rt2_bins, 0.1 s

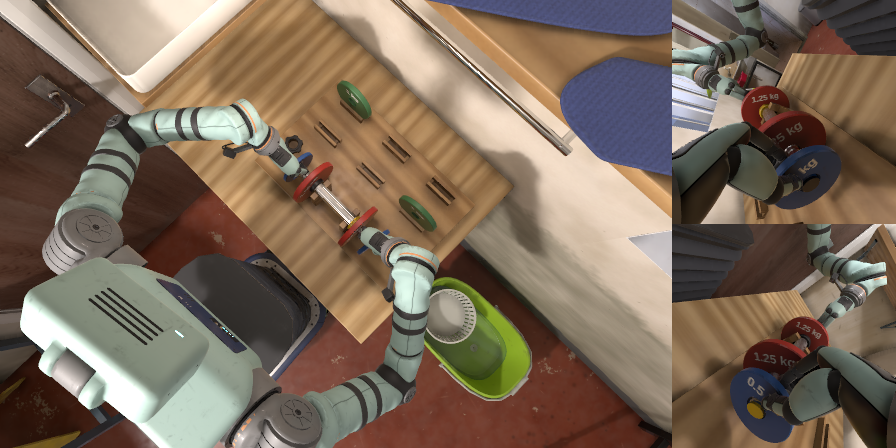R 435 -139 116, 14 0 -99, -1 100 0, 4, tips 19 28 104, 17 46 105, 6 43 104. L 453 115 112, 29 -2 -96, 9 100 0, 5, tips 13 -28 104, 17 -45 105, 3 -45 105. Base. Camera 313 -149 1067, 10 10 -99, 65 -76 -1

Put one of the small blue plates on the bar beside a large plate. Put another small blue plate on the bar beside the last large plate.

0 128 128 128 128 128 128 241 129 127 128 128 129 127 128 129 128 128 128 128 128 128 128 239 127 129 128 128 126 128 128 126 128 128 128 128
